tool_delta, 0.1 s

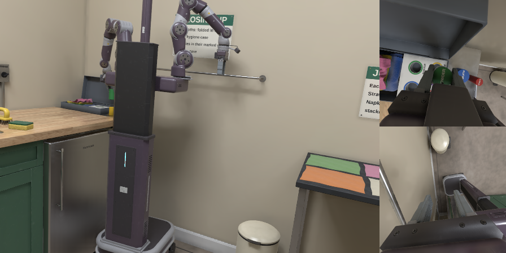R 184 -3 1837, 0 100 0, -31 0 -95, 54. L -553 200 2274, 20 90 40, 90 -1 -43, 44. Base. Camera 1270, 2 18 98, 100 -9 0

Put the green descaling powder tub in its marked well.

R500500500500500500500 L494465505501500500497 B500500500
